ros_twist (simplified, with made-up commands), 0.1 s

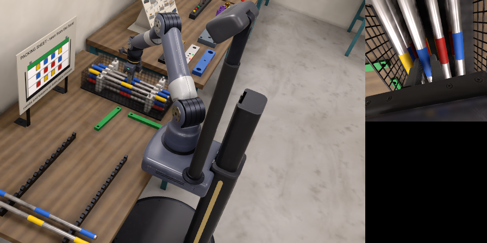R 467 -334 899, 1 0 -100, 2 -100 0, 19. Base. Camera -186 1260 2137, 16 -75 -64, -91 -36 21

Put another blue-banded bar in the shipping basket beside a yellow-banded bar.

twist: {linear: {x: 0.000, y: 0.000, z: 0.000}, angular: {x: 0.00, y: 0.00, z: 0.00}}
gripper: {position: 0.000}
cmd_vel: {linear: {x: 0.000, y: 0.000}, angular: {z: 0.00}}
